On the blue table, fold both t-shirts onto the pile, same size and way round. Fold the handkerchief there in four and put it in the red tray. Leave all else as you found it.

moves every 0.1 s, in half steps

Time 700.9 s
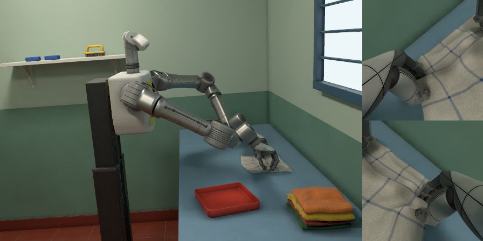C513 R600669681502600500600498504020t516535633i524570635m507573635r489569632e531600603 L600669730502600500400502504021t516466633i524430635m506428635r489431631e531566790

Rt499497501i500501500 Lt499502501
Rr500499500 Li500499501m500500501
Lt499503501
Rt499496501 Lr500501500
Rt499495501i500502501m500501501r500503500 Lt499502501r500502500
Rt499492501i500503501m500502501r500507500 Li500499500m500501500
Rt498491501i500504500r500508500
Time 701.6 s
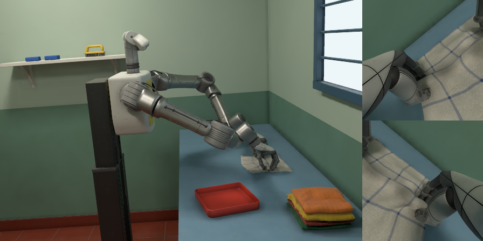C513 R600668681501600500600498504024t516533633i524572635m507573635r489570631e531599603 L600668730502600500400502504020t516466633i524430635m506429635r489434631e531566790

Rt499492501m500502500
Rt499493501i501503500m500502500
Rt499493501m500503500r500502500
R498502498t498491501i500503500m500504500r500503500
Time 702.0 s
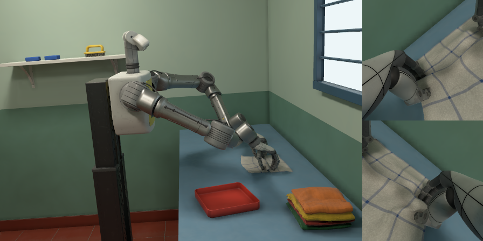C513 R600668681501600500600499504032t515528634i525576635m507576635r489576632e531599603 L600668730502600500400502504020t516466634i524430635m506430635r489434631e531566790

R498500498t498491501m500503500
Rt499491500
Rt499493500i500502500m500502500r500502500
R498500500t499493500i500503500m500503500r500503500
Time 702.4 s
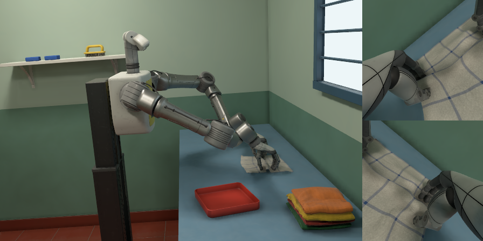C513 R600668681501600500600499504043t513519634i525578635m507579635r489579632e531599603 L600668730502600500400502504020t516466634i524430635m506430635r489434631e531566790

hold
hold
Rt499496499i500504500m500503500r500504500
Rm500503500
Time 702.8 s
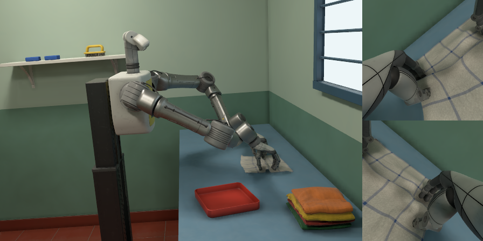C513 R600668681501600500600499504051t513515634i525582635m507582635r489582632e531599603 L600668730502600500400502504020t516466634i524430635m506430635r489434631e531566790

Rt499496499i500504500m500504500r500504500
Rt500498500i500504500m500504500r500504500
Rt500500501i500504500m500505500r500504500
R498500498t500500501i500505500m500507500r500505500
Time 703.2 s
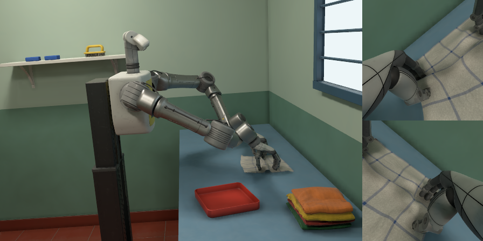C513 R600668681501600500600499504059t512512634i525587635m507587635r489587632e531599603 L600668730502600500400502504020t516466634i524430635m506430635r489434631e531566790

Rm500504500
hold
Rt500498500i500502500m500501500r500502500
Rt499496499i500503500m500503500r500503500
Rt499495499
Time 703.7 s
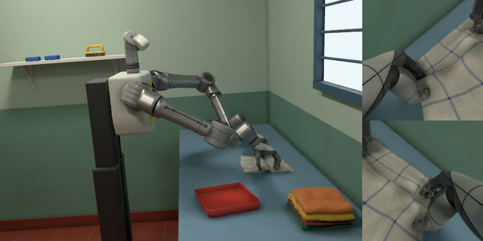C513 R600668681501600500600499504064t512511634i525591635m507592635r489592632e531599603 L600668730502600500400502504020t516466634i524430635m506430635r489434631e531566790

hold
Rt499497500
hold
Ri500502500m500502500r500502500
Rt500498500i500503500m499504500r500503500
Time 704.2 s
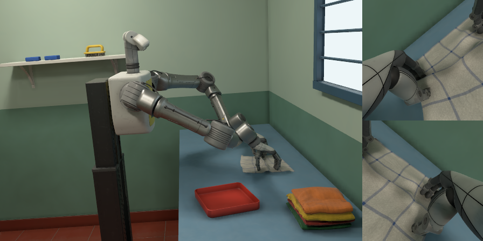C513 R600668681501600500600499504071t511507634i525594635m507594635r489594632e531599603 L600668730502600500400502504020t516466634i524430635m506430635r489434631e531566790

Rm499504500r500503500
Rt500497500m499504500
hold
R498502500m500501500
Ri500502500m501501500r500501500
R498500500
Rt500499501
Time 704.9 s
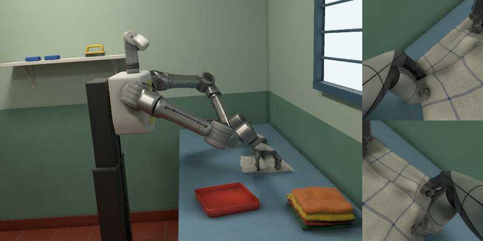C513 R600668681501600500600499504077t511504634i525597635m506598635r489597632e531599603 L600668730502600500400502504020t516466634i524430635m506430635r489434631e531566790

Rm500500501
hold
Rt500498500i500499500
Rt500503500i500496501m500499500r500497500
R498500498t500504500
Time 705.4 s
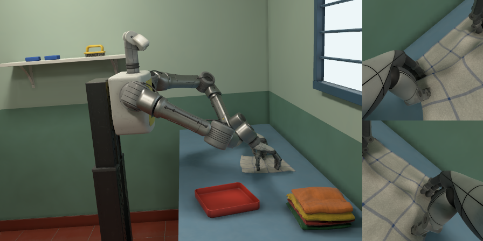C513 R600668681501600500600499504077t511504634i525595636m506598636r489596632e531599603 L600668730502600500400502504020t516466634i524430635m506430635r489434631e531566790

R498496498t500502500i500499501m500500499r500499500
R500494498t500498500i500504500m500502500r500504500
R502490500t499496499i500506499r500506500
R502490500500502500500
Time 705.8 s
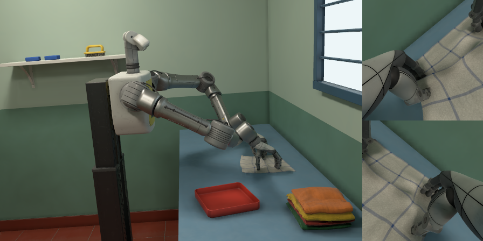C513 R600667681501600500600499504080t511503634i525599636m506600636r489599632e531599603 L600668730501600500400501504020t516466634i524430635m506430635r489434631e531566790

hold
R500500498t500499500i500501500
R500502498
R500502500
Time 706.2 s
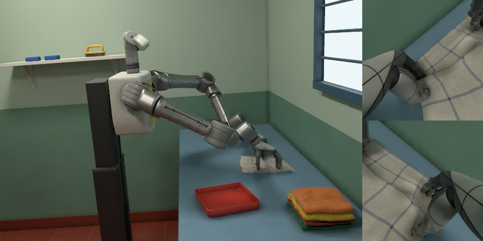C513 R600667681501600500600499503082t511502634i525600635m506600636r489601632e531599603 L600668730501600500400501504020t516466634i524430635m506430635r489434631e531566790

hold
hold
R498500498
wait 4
R500500500
hold
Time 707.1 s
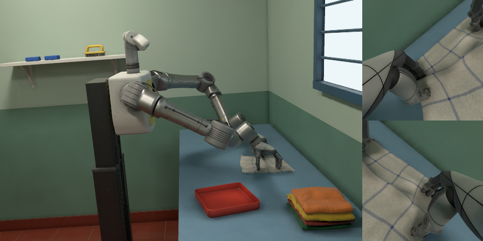C513 R600668681501600500600499503082t511502634i525600635m506600636r489601632e531599603 L600668730502600500400501504020t516466634i524430635m506430635r489434631e531566790

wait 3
R498500500
R498502500
hold
R498502498
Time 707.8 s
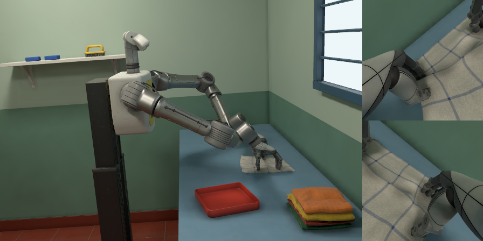C513 R600668681501600500600499503082t511502634i525600635m506600636r489601632e531599603 L600668730501600500400501504020t516466634i524430635m506430635r489434631e531566790

R498502498
R500502498
hold
R498502498m500501500
R498504498
Rt500501500i500499500m500500499r500498500
Rt500505500i500497500m500498500r500495500
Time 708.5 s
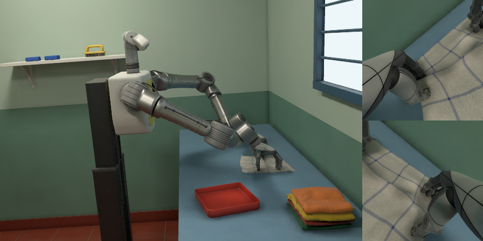C513 R600669681502600500600498503082t511502634i525600635m507600635r489600632e531600603 L600668730502600500400502504020t516466634i524430635m506430635r489434631e531566790

Rt500510500i500494500m500497500r500494500
Rt500511501m500496501r500495500
Rt500510500i500495500m500496500r500496500
Rt500508500i500496500m500495500r500495500
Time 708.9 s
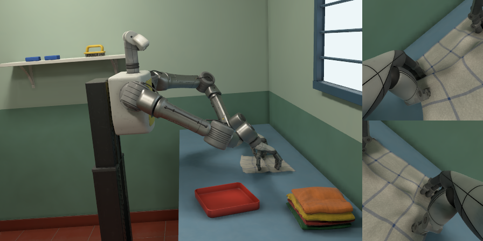C513 R600668681501600500600499503071t512508634i525594635m506597635r489594632e531600604 L600668730502600500400502504020t516466634i524430635m506430635r489434631e531566790

Rt500508500i500496500
R500502500t500506500i500496500m500496500r500495500
Rt500507500i500496500m500496500r500496500
Rt500505500m500496500r500496500
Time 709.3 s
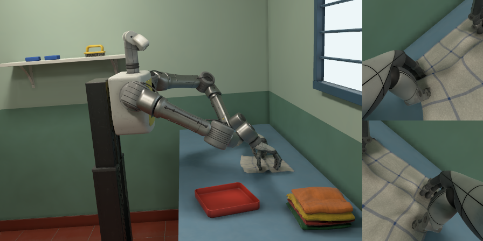C513 R600668681501600500600499503062t512513634i525589635m506592635r489588632e531600604 L600668730502600500400502504020t516466634i524430635m506430635r489434631e531566790

R498504498t500506500i500497500m500496500r500497500
Rt500504500m500497500r500497500
R498502498t500507500i500496500m500496500r500497500
Rt500506500r500497500
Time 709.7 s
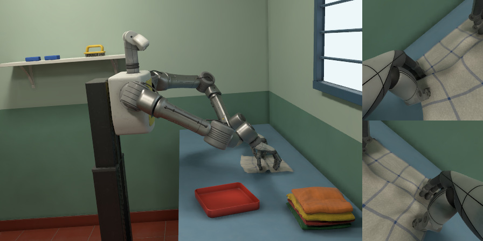C513 R600668681501600500600499503055t513515634i525586635m506588635r489584632e531600604 L600668730502600500400502504020t516466634i524430635m506430635r489434631e531566790

Rt500508499i500496500m500496500r500497500
Rt500499500i500501500m500499500r500503500
R500504498t500499500i500500501m500498500r500502500
Ri500501500m500499500
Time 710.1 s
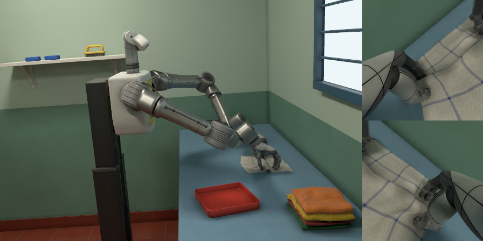C513 R600668681501600500600499503050t513519634i525584635m506585635r489585632e531600604 L600668730502600500400502504020t516466634i524430635m506430635r489434631e531566790

Rt500501500i500497500m500498500r500498500
Rt500503500m500499500r500495500
Rt500508500i500496500m500498500r500494500
R498504498t501509499i500496499m500498500
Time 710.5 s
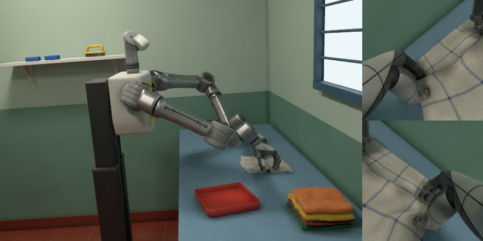C513 R600668681501600500600499503047t513520634i525582636m506583635r489581632e531600604 L600668730502600500400502504020t516466634i524430635m506430635r489434631e531566790

Rt501509499i500496499m500498500r500497500
Rt500508499i500496500m500497500r500497500
Rt500505500i500497500r500497500
Rt500504500i500497500m500497500r500497500
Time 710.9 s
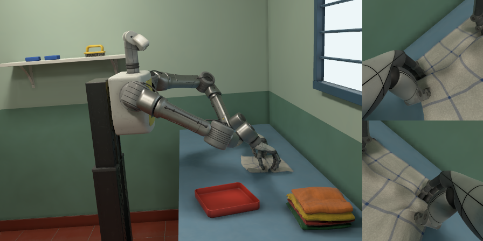C513 R600668681501600500600499503034t515528633i525577635m506580635r489577632e531600604 L600668730502600500400502504020t516466634i524430635m506430635r489434631e531566790

Rt500504500i500497500m500496500r500497500
R498504498t500504500i500497500r500497500
Rt500504499i500497500m500497500r500497500
Rt500505499i500496499m500497499r500497500
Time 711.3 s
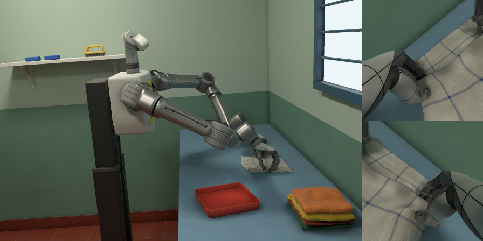C513 R600668681501600500600499503027t515531633i525573635m506576635r489573632e531600604 L600668730502600500400502504020t516466634i524430635m506430635r489434631e531566790

Rt500504499r500497500
Rt500503500m500498500
Rt499502500m500498500
Rt499502500i500499500r500499500
Rt499500500m500499500r500498500
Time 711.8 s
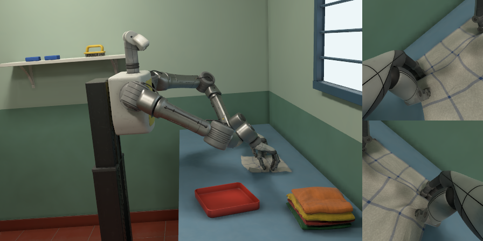C513 R600669681501600500600499503020t516535633i525570634m506573634r489570632e531600604 L600668730502600500400502504020t516466634i524430635m506430635r489434631e531566790

Rt499501500m500499500 Lt500501500i500501500
Rt500503499i500498500m500498500 Lt500496499i500504499m500502499
Rt500504499 L496506500t500494498i500505499
Rt500504499i500498500r500499500 Lt500493498
Rt499503500i500498500m500499500 L498504498t500494499m500501500
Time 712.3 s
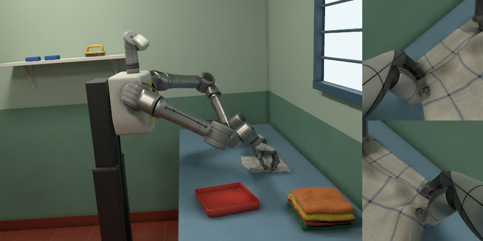C513 R600669681501600500600499503015t517538632i525568634m506571634r489568632e531600604 L600669730502600500400502504013t517462632i524434634m506432634r489434631e531566790

Rt499502500m500499500r500499500 Lt500497499i500501500m500501500r500501500
Rt499502500m500499500r500499500 Lt499498500i500501500
Rt499502500i500498500m500498500r500498500 Lt499498500i500501500m500501500
Rt499502500 L496502500t499499500r500501500
R498500498t499502500m500498500r500498500 Lt499499500i500501500m500501500r500501500
Rt499502499i499498500m500498500 L496500500t499498499i500502500m500502500r500502500
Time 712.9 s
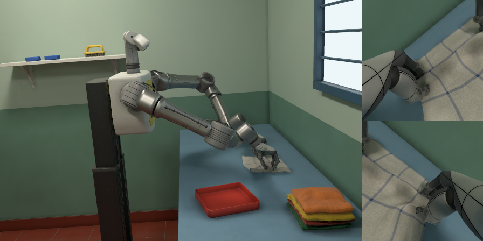C513 R600669681501600500600499503010t517541632i525565634m506569634r489566632e531600603 L600669730502600500400502504007t517458632i524436634m506433634r489436631e531566790

R498498500t499502499r500498500 Lt499499500
Rt499502500i500498500m500498500 Lt499498500
Rt499501500 L496498498t499499500i500501500r500501500
R498496498t499501500r500499500 L496496498t499498500i500501500m500501500
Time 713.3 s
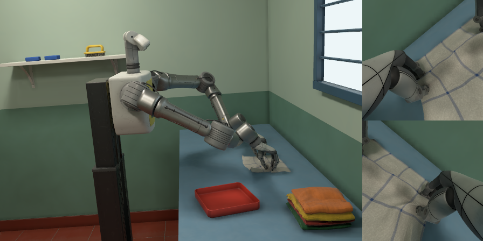C513 R600669681501600500600499503006t517543632i524563634m506566634r489564632e531600603 L600669730502600500400502504004t518457632i524438634m506435634r489438631e531566790

Rt499502500i500498500m500499500r500498500 Lt499499500r500501500
R498494498t499502500m500499500 L498496500t499499500i500501500m500501500r500501500
Rt499502500 Lt499498500i500502500m500501501r500502500
Rt499502499i500498499m500498500r500499500 Lt499498500
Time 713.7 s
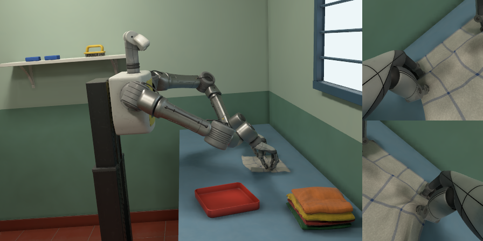C513 R601668681501600500600499503003t518544632i524561634m506565634r489562632e531600603 L600668730502600500400502504002t518455632i524439634m506436634r489439631e531566790

Rt499502499r500499500 L498496498t499498499m500502500
Rt499502500i500499500 Lt499498499i500502499m500502499r500502500
Rt499501500 Lt499498499m500502499
Rt499501500r500499500 Lt499498500i500502500
Rt499502499i500498499m500499500r500498500 Lt499498500
Rt499502499 Lt499498499m500501500
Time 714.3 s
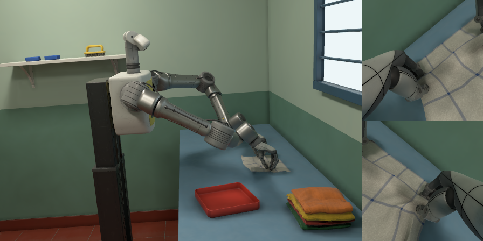C513 R601668681501600500600499503001t518545632i525561634m506563634r489560632e531600603 L600668730502600500400502504000t518455632i525440634m506438634r489441631e531566790

Rt499502499 Lt500497499i499503499r500501500
Rt499502500i499498500m500499500 Lt500497499m500502500
R496494498t499503499 L498496500t500496499
R496490498t499503499 L498490500t500495499i500503499
R498484498t500504499i500497499m500498500 L498482500t500495499
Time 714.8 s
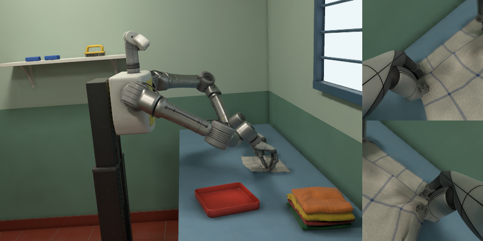C513 R600667681501600500600499503000t518545632i524560634m506563634r489559632e531599603 L600667730502600500400502504000t518455632i524440634m506439634r489442631e531565791

R498478496t500504499r500499500 L500476500t500495499i500504499
R496470496t500504499 L500470500500498500500t500495498m500502499r500501500
R496466496t500505498i499496499 L500466502t500495498
R496464494500498498500t500505498 L498464504500500498500t500494498i499505498m500503499
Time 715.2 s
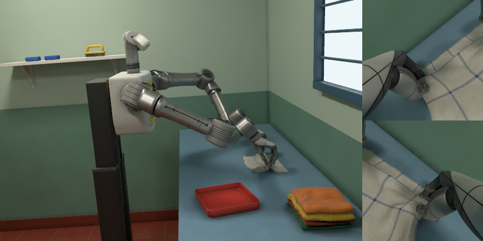C513 R600661680502600500600498503000t518545632i524560634m506562635r489558632e532597601 L600661731502600500400502503000t518455633i525440635m506439634r489443631e531561792

R496464494t500505498 L498464502t500494498r500501500e500472502
R498464494500500496500t500505499 L498462502500500496500t500494498
R498464494t500505499i500496499 L498464504500500496500t500494498
R498464494500500496500t500505499r500499500 L498464504500500496500t500494498
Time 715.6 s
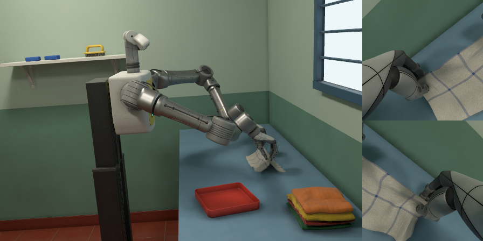C513 R600654680504600500600496504000t518546633i524561635m506562635r489558632e533594599 L600654731505600500400505503000t518455633i525440635m506439635r489444631e529556794

R498462494500500494500t500506498i500495498m500498499e509482490 L498464504500500496500t500494498
R498464494500500494500t500506498m500497499r500498500e509480490 L498464504500500494500t500494498
R498464494500500496500t500506498 L498464504500500494500t500494498
R498462494500500494500t500506498 L498462504500498494500t500494498
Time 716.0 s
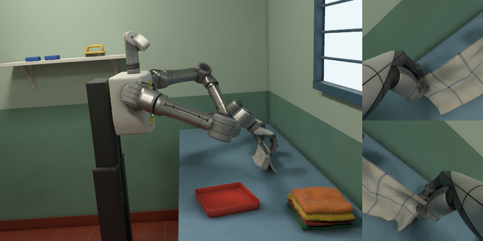C513 R600646679508600501600492504000t518546633i525561635m506561634r489557632e534590596 L601646732509600500400509504000t518455633i525440635m506439635r489444631e528552797

R498464494498502492500t500506498 L498464504500498494500t500494498e496482506
R498464494498502492500t500505498 L498464504500500492500t500494498e496482504
R498464494500500492500t500505498 L498464504500500492500t500494498
R498466494500500494500t500505498 L500466504500500494500t500494498
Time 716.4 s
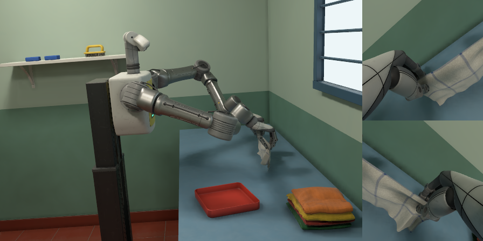C513 R600639679514599501599486504000t518546633i525561635m506561634r489556632e534588594 L601639732514599499401514503000t518455633i525440635m506439635r489444631e526549798

R498470492500500494500t500506498 L500470504500500494500t500494498
R498476494500500494500t500506498 L498476502500500494500t500494498
R498482496t500506498 L498482502t500494498
R500488496t500506498 L500488502500500498500t500494498
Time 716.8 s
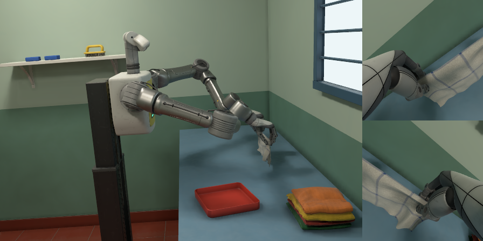C513 R601634679517599501598483504000t518546633i525561635m506561634r489556632e534586593 L601634732517599499401517503000t518455633i525440635m506439635r489444631e525547800

Rt500506498 Lt500494498
Rt500506498 Lt500494498
Rt500506498 Lt500494498
Rt500506498 Lt500494498
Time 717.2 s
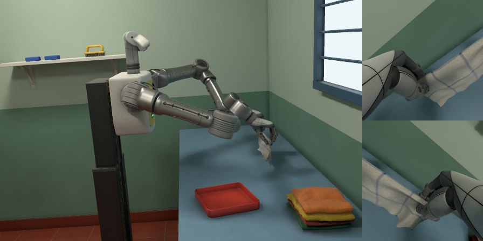C513 R601634679517599501599483504000t518546633i525561635m506561634r489556632e535586593 L601634732517599499402517504000t518455633i525440635m506439635r489444631e524546800

Rt500506498 Lt500494498
Rt500506498 Lt500494498
Rt500506498 Lt500494498
Rt500506498 Lt500494498e495528510
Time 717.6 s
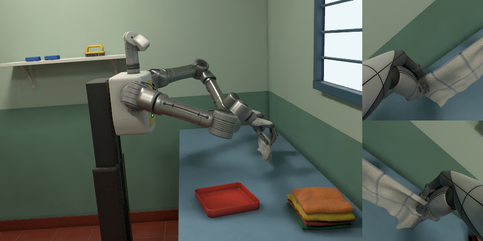C513 R601634679517599501599483504000t518546633i525561635m506561634r489556632e535586593 L601634732517599499402517504000t518455633i525440635m506439635r489444631e524546800

Rt500506498 Lt500494498e489554521
Rt500506498 Lt500494498e485570521
Rt500506498 Lt500494498e481574521
Rt500506498 Lt500494498e481574517
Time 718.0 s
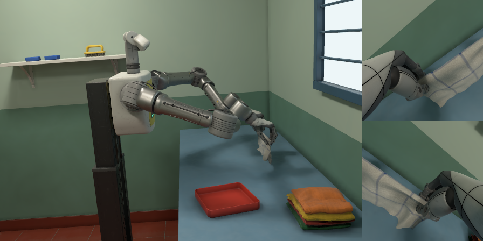C513 R601634679517599501599483504000t518546633i525561635m506561634r489556632e534586593 L601634732517599499402517504000t518455633i525440635m506439635r489444631e521559805

Rt500506498 Lt500494498e481576511
Rt500506498 Lt500494498e482580505
Rt500506498 Lt500494498e480580503
Rt500506498 Lt500494498e484570497
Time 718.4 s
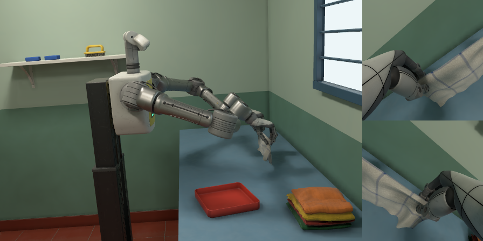C513 R601634679517599501599483504000t518546633i525561635m506561634r489556632e534586593 L601634732517599499402517504000t518455633i525440635m506439635r489444631e517574807

Rt500506498 L498500502t500494498
Rt500506498 Lt500494498
Rt500506498 Lt500494498
Rt500506498 Lt500494498
Rt500506498 Lt500494498
R500498494498500498500t500506498 L500500500500498498500t500494498
